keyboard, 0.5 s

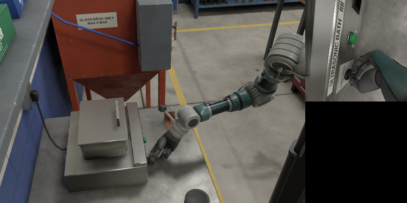R -10 911 778, -55 40 -74, -21 79 58, 12, tips 16 34 124, 23 64 125, 6 58 125, -10 42 56, -22 41 51. Camera 959, -1 62 78, 100 1 0

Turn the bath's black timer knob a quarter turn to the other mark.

> d10 r4 w6 z18 thumb 0 -14 0 index 1 8 0 middle 0 10 0 ring 1 0 2 little 0 -1 3
